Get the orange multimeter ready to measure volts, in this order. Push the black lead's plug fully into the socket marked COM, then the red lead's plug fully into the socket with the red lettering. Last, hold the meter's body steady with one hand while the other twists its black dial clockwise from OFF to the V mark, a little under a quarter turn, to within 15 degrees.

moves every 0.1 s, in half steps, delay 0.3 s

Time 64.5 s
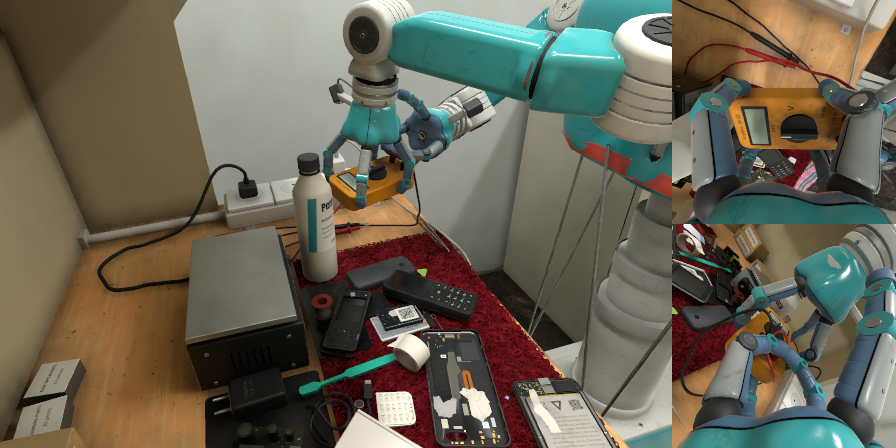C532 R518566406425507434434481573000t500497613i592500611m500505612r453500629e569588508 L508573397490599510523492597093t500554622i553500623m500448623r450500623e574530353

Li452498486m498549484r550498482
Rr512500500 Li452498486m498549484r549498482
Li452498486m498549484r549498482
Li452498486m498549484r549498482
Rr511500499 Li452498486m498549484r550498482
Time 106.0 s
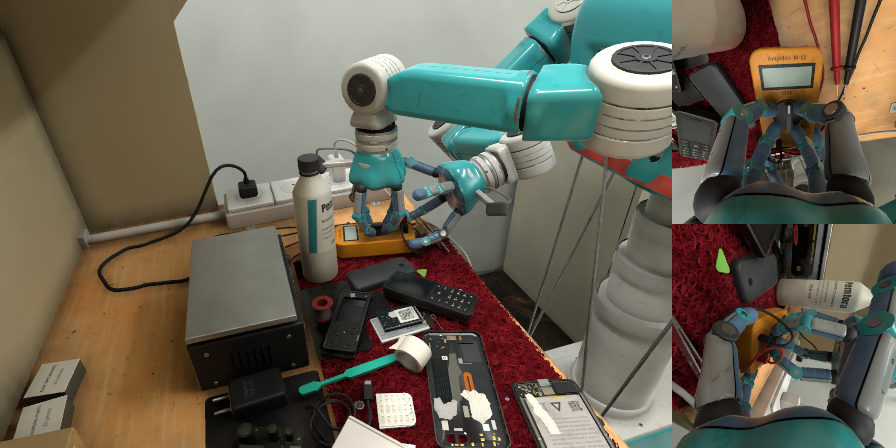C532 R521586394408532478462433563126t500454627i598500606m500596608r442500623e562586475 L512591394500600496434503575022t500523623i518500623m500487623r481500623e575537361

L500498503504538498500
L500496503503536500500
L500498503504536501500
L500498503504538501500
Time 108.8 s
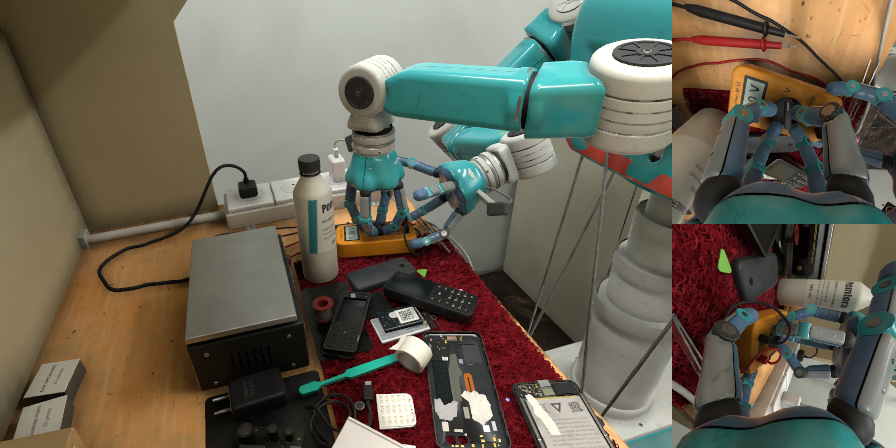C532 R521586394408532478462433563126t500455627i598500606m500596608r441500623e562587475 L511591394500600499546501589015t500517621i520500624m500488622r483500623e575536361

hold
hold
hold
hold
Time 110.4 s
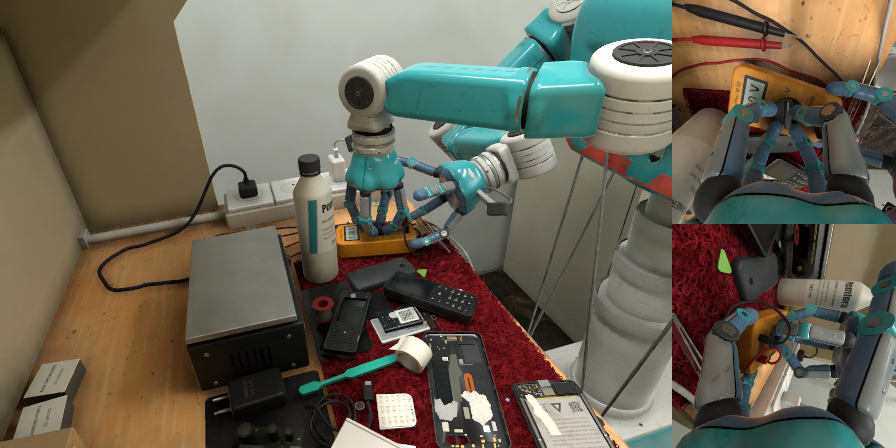C532 R521586394408532478462433563126t500455627i598500606m500596608r441500623e562587475 L511591394500600499546501589015t500517621i520500624m500488622r483500623e575536361

hold
hold
hold
hold
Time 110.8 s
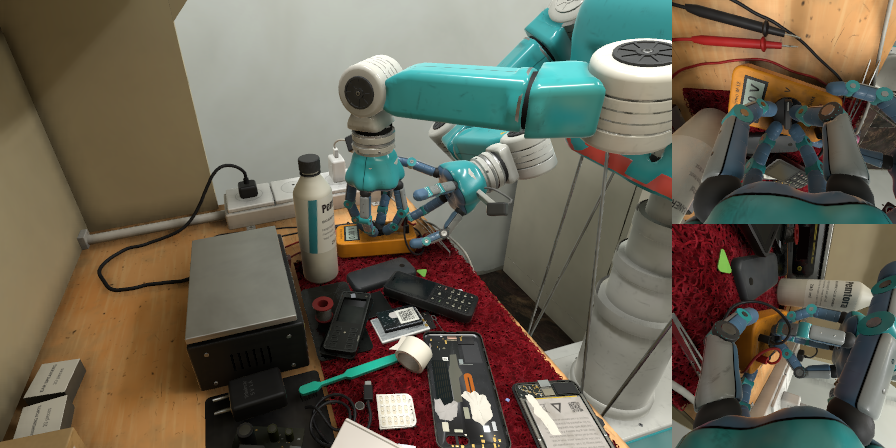C532 R521586394408532478462433563126t500455627i598500606m500596608r441500623e562587475 L511591394500600499546501589015t500517621i520500624m500488622r483500623e575536361

hold
hold
hold
hold
hold
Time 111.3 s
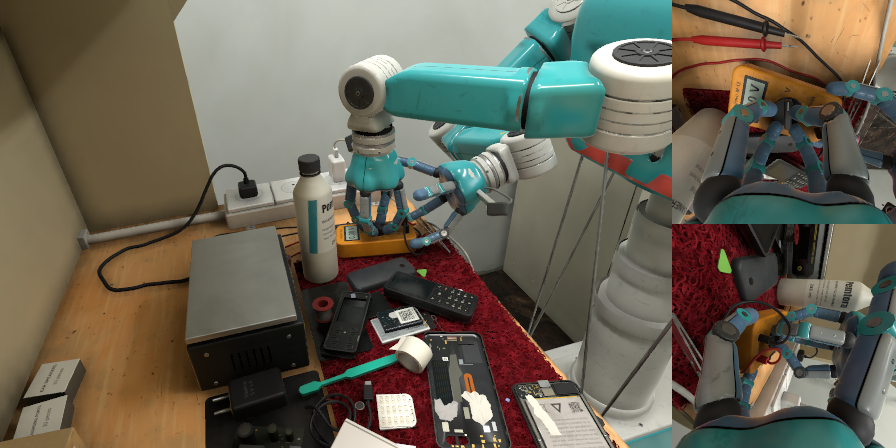C532 R521586394408532478462433563126t500455627i598500606m500596608r441500623e562587475 L511591394500600499546501589015t500517621i520500624m500488622r483500623e575536361

hold
hold
hold
hold
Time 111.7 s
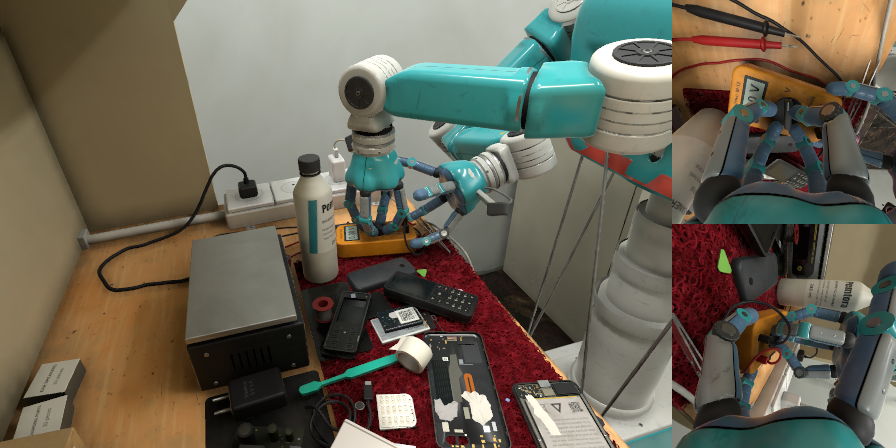C532 R521586394408532478462433563126t500455627i598500606m500596608r441500623e562587475 L511591394500600499546501589015t500517621i520500624m500488622r483500623e575536361

hold
hold
hold
hold
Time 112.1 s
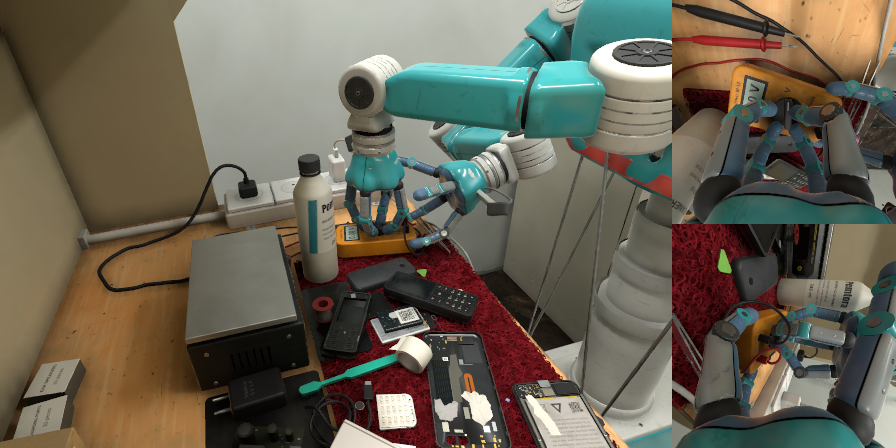C532 R521586394408532478462433563126t500455627i598500606m500596608r441500623e562587475 L511591394500600499546501589015t500517621i520500624m500488622r483500623e575536361

hold
hold
hold
hold
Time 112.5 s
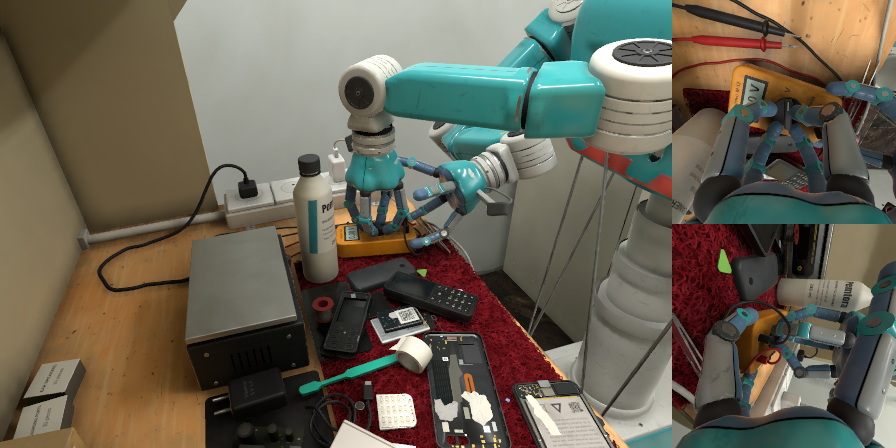C532 R521586394408532478462433563126t500455627i598500606m500596608r441500623e562587475 L511591394500600499546501589015t500517621i520500624m500488622r483500623e575536361

hold
hold
hold
hold
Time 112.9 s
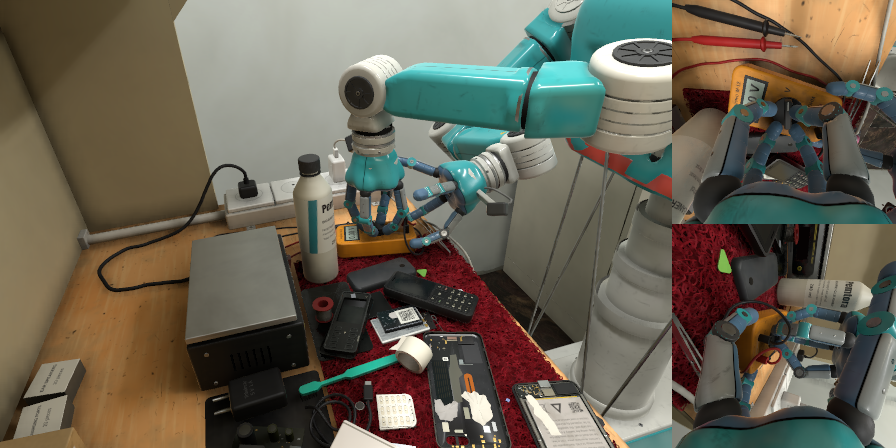C532 R521586394408532478462433563126t500455627i598500606m500596608r441500623e562587475 L511591394500600499546501589015t500517621i520500624m500488622r483500623e575536361

hold
hold
hold
hold
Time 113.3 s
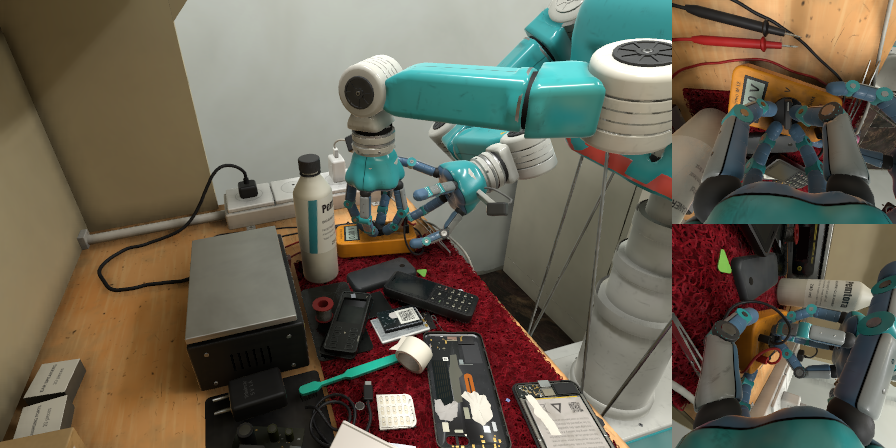C532 R521586394408532478462433563126t500455627i598500606m500596608r441500623e562587475 L511591394500600499546501589015t500517621i520500624m500488622r483500623e575536361

hold
hold
hold
hold
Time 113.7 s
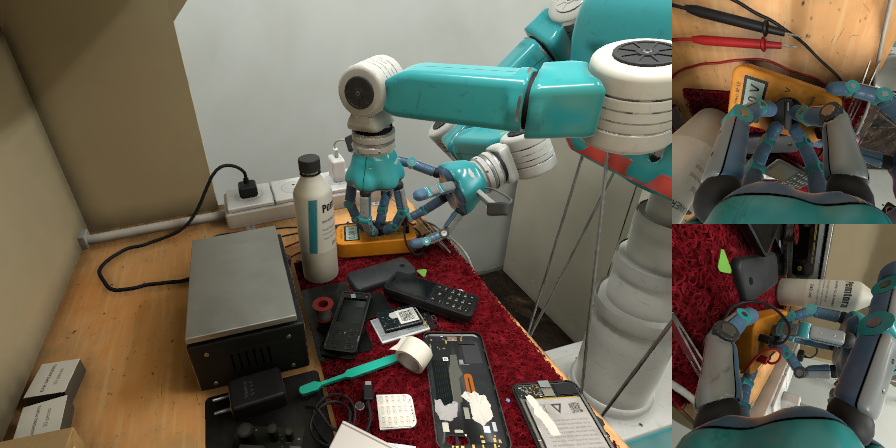C532 R521586394408532478462433563126t500455627i598500606m500596608r441500623e562587475 L511591394500600499546501589015t500517621i520500624m500488622r483500623e575536361

hold
hold
hold
hold
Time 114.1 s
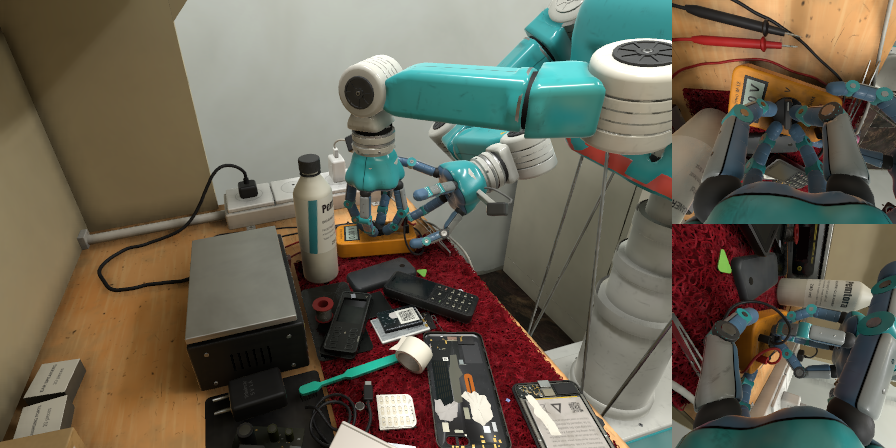C532 R521586394408532478462433563126t500455627i598500606m500596608r441500623e562587475 L511591394500600499546501589015t500517621i520500624m500488622r483500623e575536361

hold
hold
hold
hold
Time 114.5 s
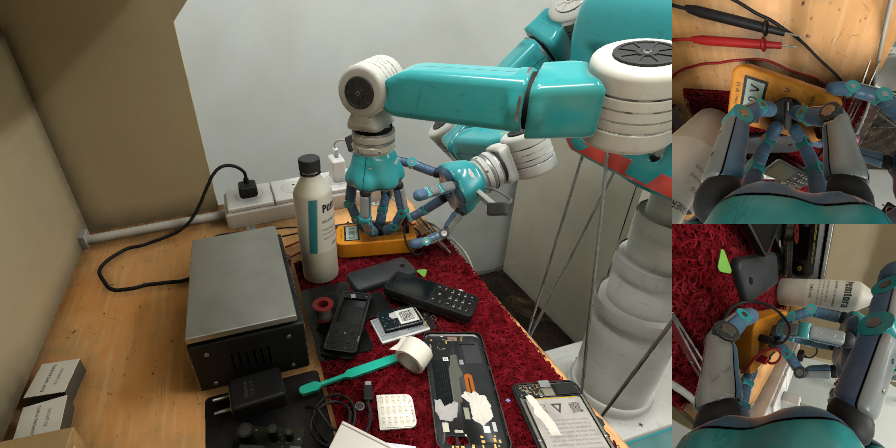C532 R521586394408532478462433563126t500455627i598500606m500596608r441500623e562587475 L511591394500600499546501589015t500517621i520500624m500488622r483500623e575536361

hold
hold
hold
hold
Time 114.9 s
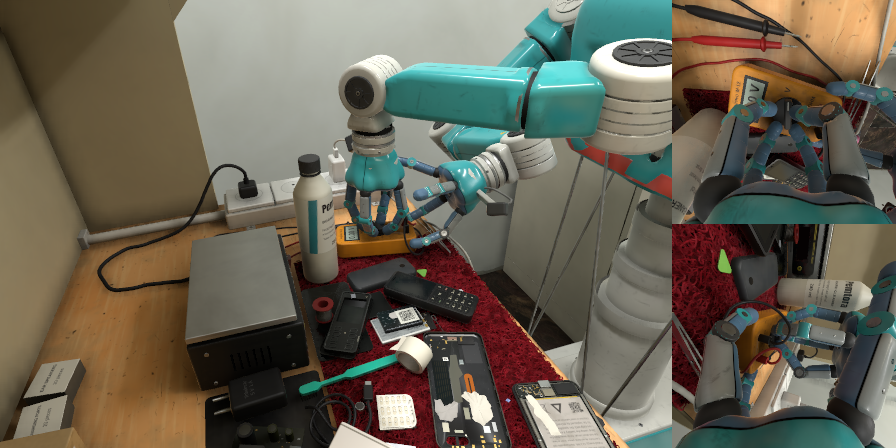C532 R521586394408532478462433563126t500455627i598500606m500596608r441500623e562587475 L511591394500600499546501589015t500517621i520500624m500488622r483500623e575536361

Lt500491496i478500487m500518488r520500489
Lt500501500i494500495m500500497r504500497
L503498503t500509502i506500498m500487500r492500500
L503496503502500501500t500510502i507500499m500484501r489500501
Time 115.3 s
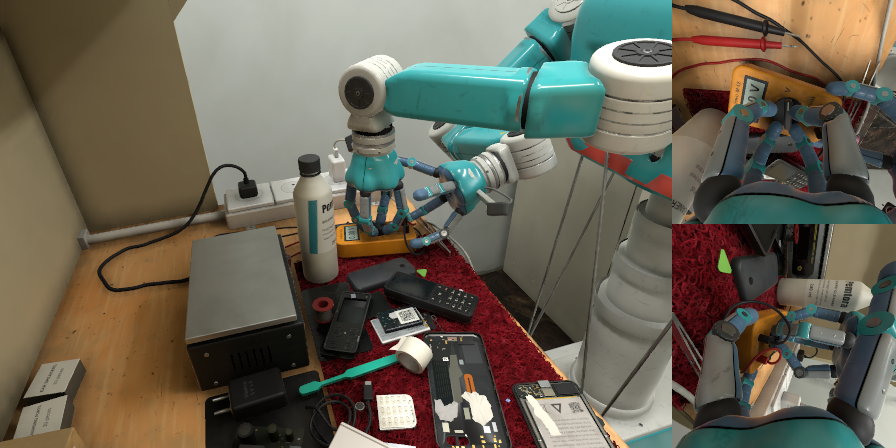C532 R521586394408532478462433563126t500455627i598500606m500596608r441500623e562587475 L511591394500600499546501589015t500517621i520500624m500488622r483500623e575536361

Lt500509502i508500500m500485502r488500501
Lt500503501i504500501m500493501r494500501
hold
Lt500499500
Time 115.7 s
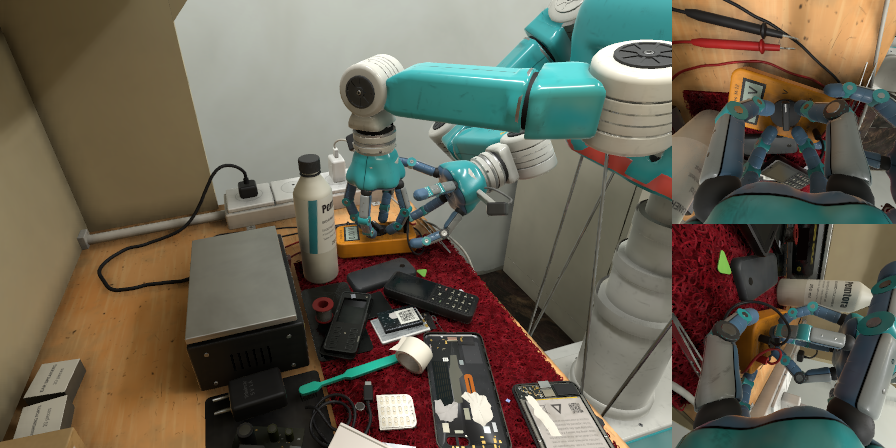C532 R521586394408532478461433563126t500455627i598500606m500596608r441500623e562587475 L511591394500600500546500589038t500527623i525500623m500475623r475500623e575536360

hold
L501494498
L500490497r501500500
L500486497
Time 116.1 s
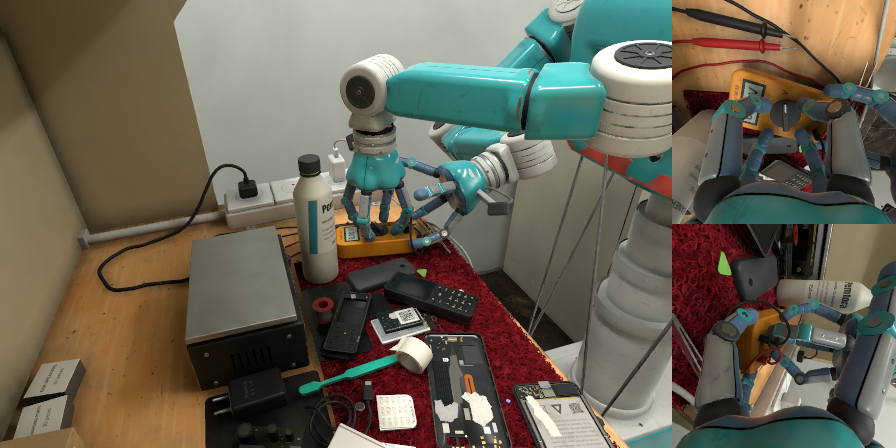C532 R521586393408532478461433563126t500455627i598500606m500596608r441500623e562587475 L511591394500600500546500589040t500527623i527500623m500473623r473500623e575536360

L501484498
L503484500
hold
hold
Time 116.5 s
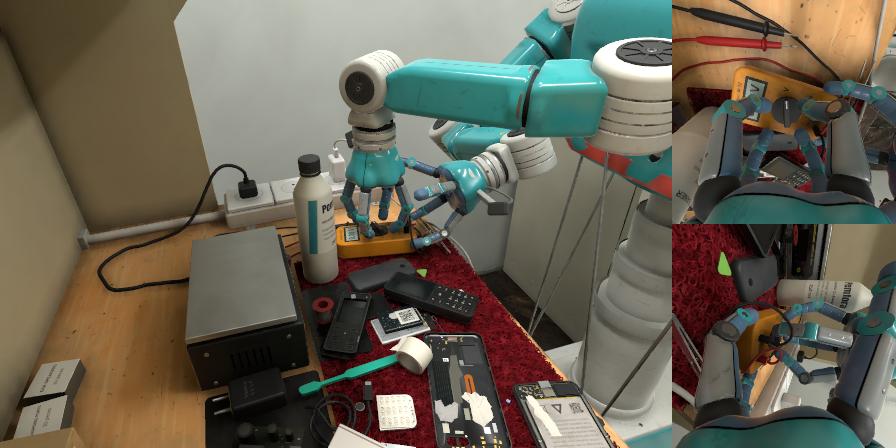C532 R521586393408532477461433563126t500455627i598500606m500596608r441500623e562587475 L511589394500600500546500589040t500527623i527500623m500473623r473500623e575535359

hold
Rt500512498r522500501
Rt500488496r494500500
hold
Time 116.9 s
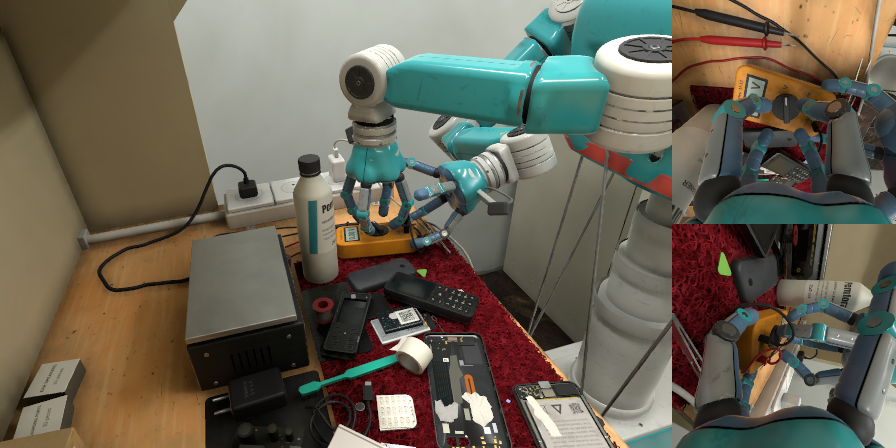C532 R521586393408532477461433563126t500455627i598500606m500596608r441500623e562587475 L511588394500600500546500589040t500527623i527500623m500473623r474500623e575535359

Rr493500500
Rt500495498r496500499
Rr500500499
Rr502500500
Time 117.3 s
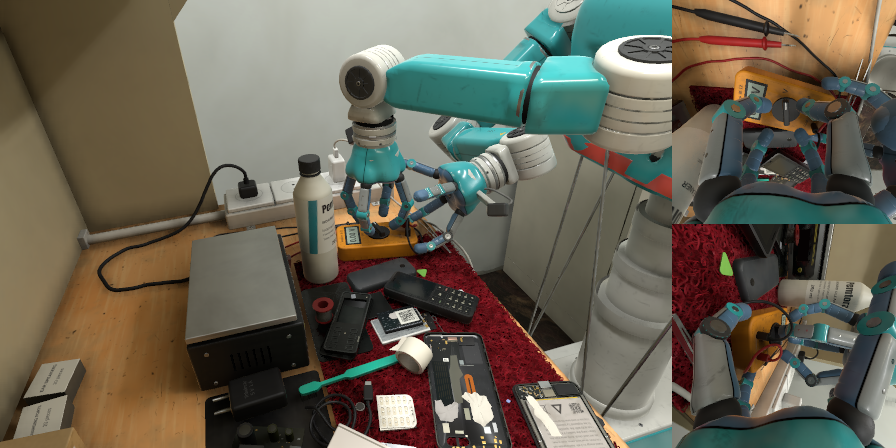C532 R521587393408532477461433563126t500445624i598500606m500596608r436500624e562587475 L511588394500600500546500589040t500527623i527500623m500473623r474500623e575535359

hold
hold
hold
hold
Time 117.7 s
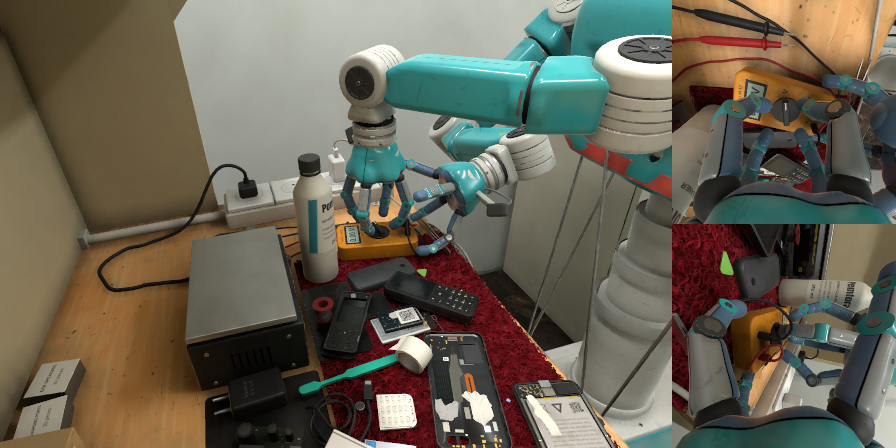C532 R521587394408532477461433563126t500443623i598500606m500596608r436500623e562587475 L511588394500600500546500589040t500527623i527500623m500473623r474500623e575535359

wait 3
R506494500 L501496498
R510490501 L501494498
R516486503 L501492498
R523482504 L502488501
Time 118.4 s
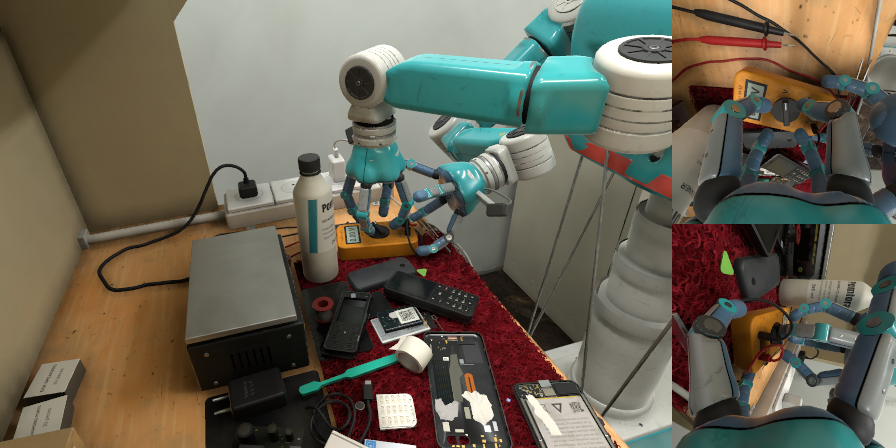C532 R521587394408532478461433563126t500442623i598500606m500596608r437500623e562587475 L511588394500600500546500589040t500527623i527500623m500473623r474500623e575535358

R530472505 L502482501
R535462509e495494493 L503474500
R531454522501496496500e489488506 L507456492503500505500
R528450535504490493500 L512438486505500510500e495490432
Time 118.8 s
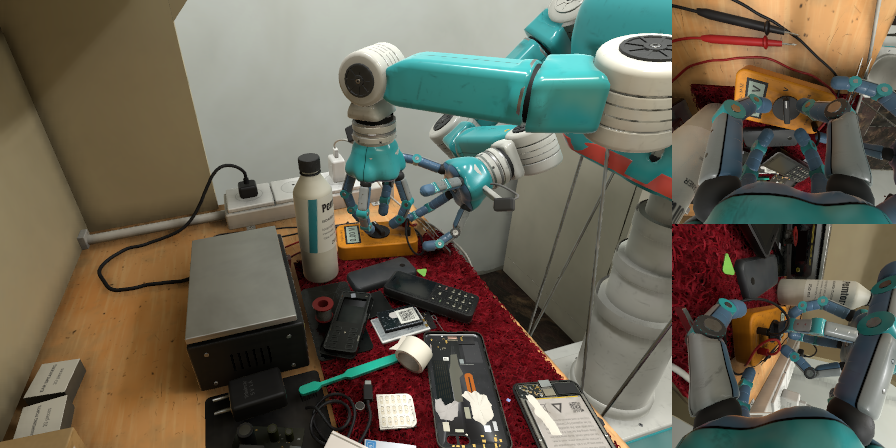C532 R525584394408532477461433563126t500442623i598500606m500596608r437500623e563587474 L511586393500600500546500589040t500527623i527500623m500473623r474500623e575534358

R520446544505486491500 L517430477506500511500e499494425
R509448550503486490500 L522430474508498512500e501488422
R497450556503486490500 L530436462508498512500e510488408
R490454557503486490500 L540442450508500512500e518496399
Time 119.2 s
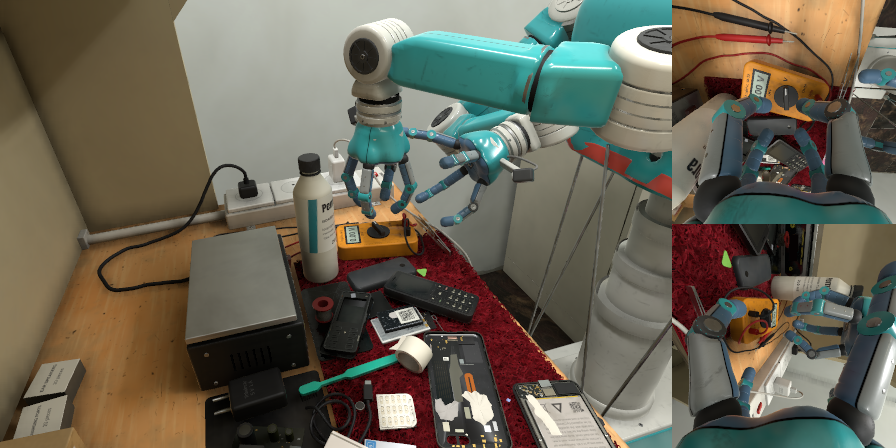C532 R531574400411536473455434560126t500442623i598500606m500596608r437500623e560584478 L513576391495600502546500589040t500527623i527500623m500473623r474500623e574532347

R484456558502488491500 L547448443510500513500e524506399
R484460555504488493500 L551450438508498515500
R491474535 L551452438507498514500
L550456442508500512500
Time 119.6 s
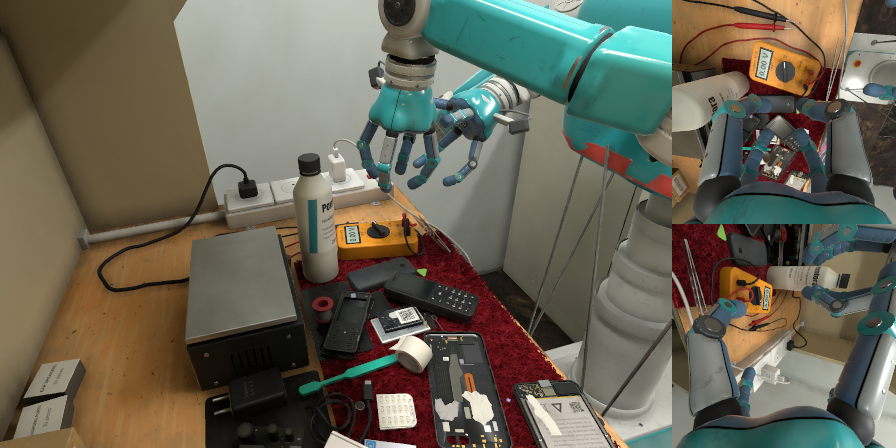C532 R530565412417544465444437553126t500442623i598500606m500596608r437500623e556580490 L519563382485599509545499589040t500527623i527500623m500473623r474500623e578530325

R500496500500500500500 L531472464
L510488488502500501500
hold
hold
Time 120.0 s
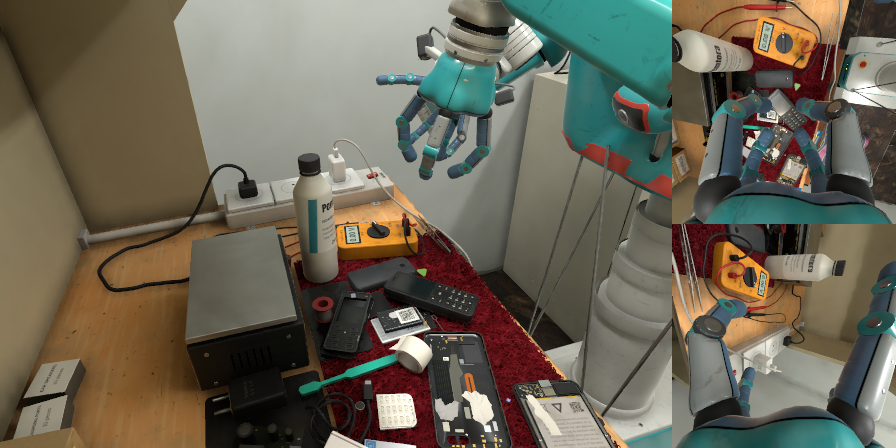C532 R529561417420546462440437549126t500442623i598500606m500596608r437500623e556579494 L529554369475596514544498590040t500527623i527500623m500473623r474500623e585530309

hold
hold
L502498501
hold
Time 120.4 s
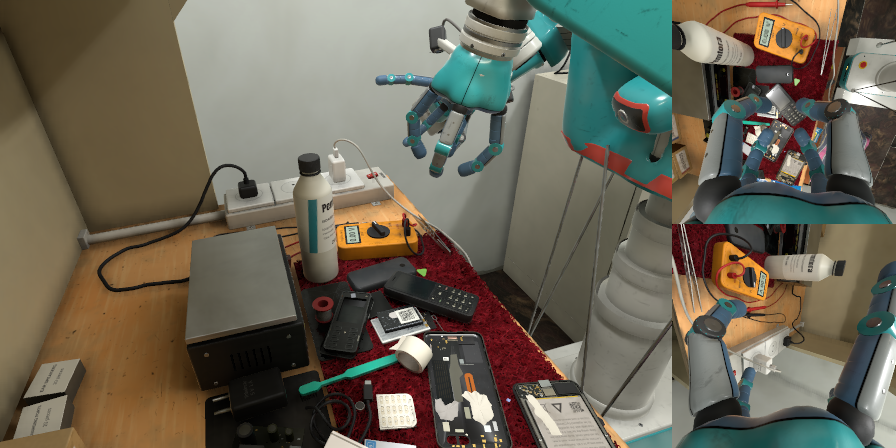C532 R528560417420547462440437549126t500442623i598500606m500596608r437500623e556578494 L529553369475596514544498590040t500527623i527500623m500473623r474500623e585530309

hold
hold
hold
hold
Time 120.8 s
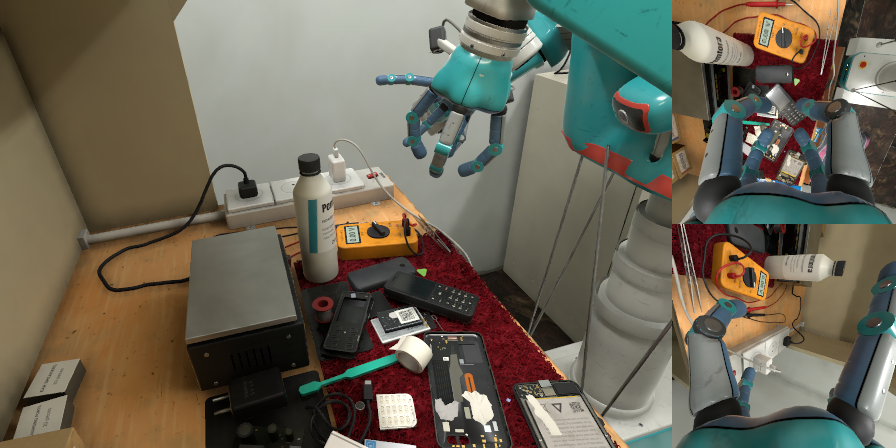C532 R528561417420547462440437549126t500442623i598500606m500596608r437500623e556578494 L529553369475596514544498590040t500527623i527500623m500473623r474500623e585530309

hold
hold
hold
hold
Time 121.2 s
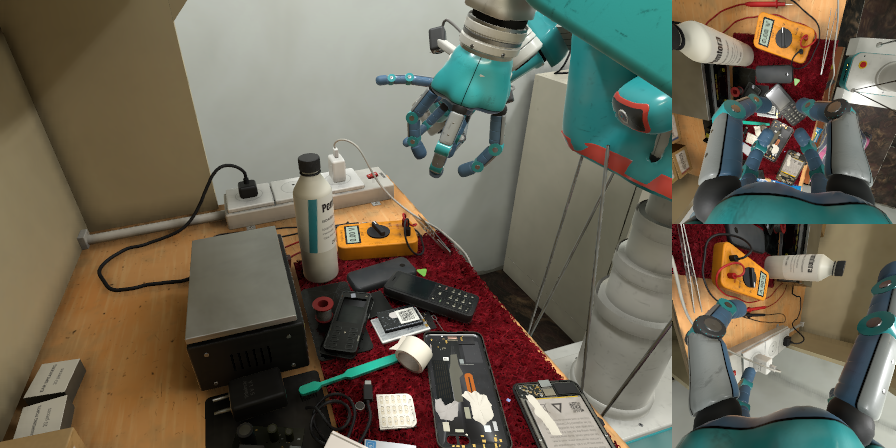C532 R528561417420547462440437549126t500442623i598500606m500596608r437500623e556578494 L529553369475596514544498590040t500527623i527500623m500473623r474500623e585530309

done
